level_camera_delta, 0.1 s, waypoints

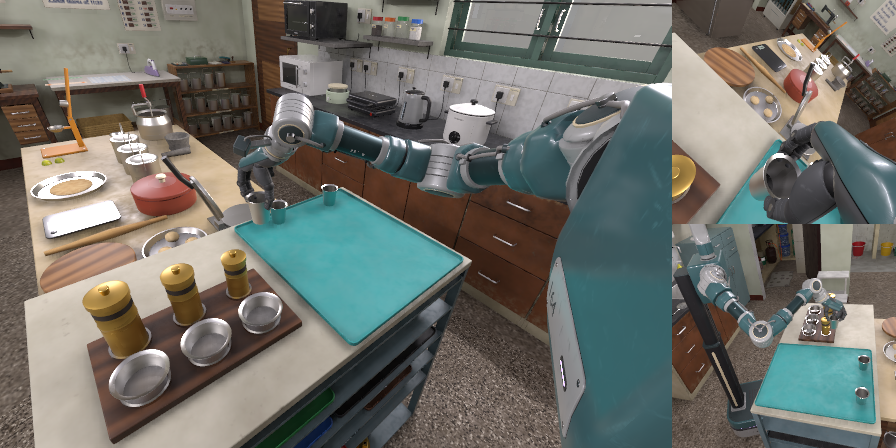R -159 360 622, 0 100 0, -78 0 63, 41, tips 15 16 124, 24 72 125, 7 72 125, -10 43 56, -22 42 51. Base. Camera 559, 3 56 83, 100 -5 0

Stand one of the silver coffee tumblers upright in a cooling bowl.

R471490429500496500486t500511499i499494499m500493498r500500500l501499501 B500500500
